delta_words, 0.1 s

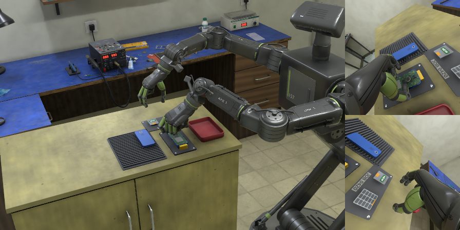R -120 853 1641, -1 100 0, -93 -1 -37, 63, tips 15 8 125, 24 85 126, 6 86 126, -10 40 66, -22 39 60. L -38 878 1435, -8 98 20, 92 0 38, 29, tips 17 -17 107, 16 -77 107, 6 -44 75, -10 -40 67, -22 -39 60. Base. Camera 918, -2 49 87, 100 5 0

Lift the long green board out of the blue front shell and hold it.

R right 0 open 1t500500500i500501500m500500500r500500500l500500500 L right 2 down 5 away 1 cw 1 open 1t500500500i500499500m500500500r500500500l500500500 B500500500
